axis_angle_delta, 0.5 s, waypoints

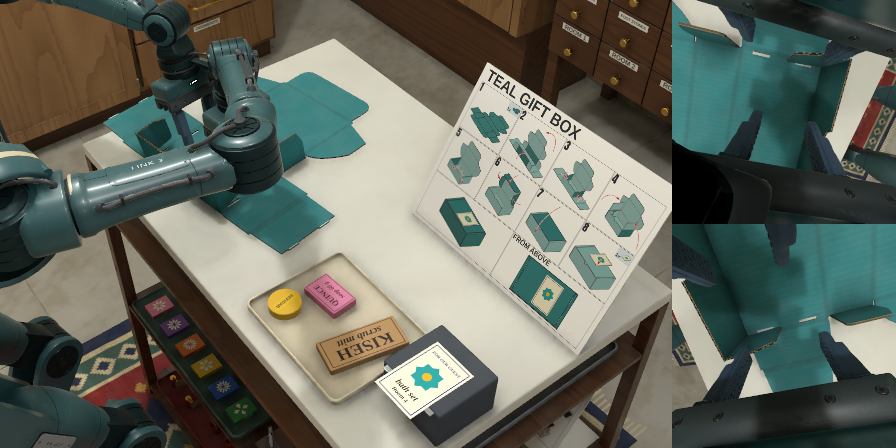R 506 -108 86, 2 0 -100, 100 0 2, 82. L 492 -15 96, 1 -26 -96, -100 -1 -1, 52. Base. Camera -211 -1088 1108, 49 52 -70, 72 -70 -1

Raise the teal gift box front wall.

right position: -0.1 -0.1 -0.9; rotation: -0.49 -0.87 0.10 0.6; gripper: 8.2
left position: -5.9 0.0 -1.9; rotation: 0.86 0.51 -0.06 0.5; gripper: 4.0
base: 0.0 0.0 0.0
